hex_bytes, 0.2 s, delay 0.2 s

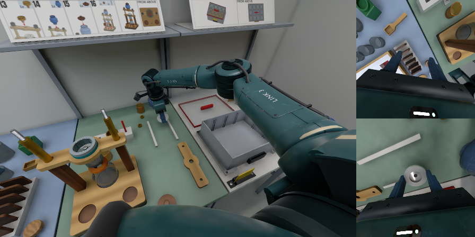R -78 438 498, 12 99 6, -27 -3 96, 53. L -474 308 163, 8 98 19, 94 -1 -35, 68. Base. Head -23 42. Camera 1271, 0 67 74, 100 0 0

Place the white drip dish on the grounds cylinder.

78D6B76128018127FE9C4800800800800800800627800800800800800
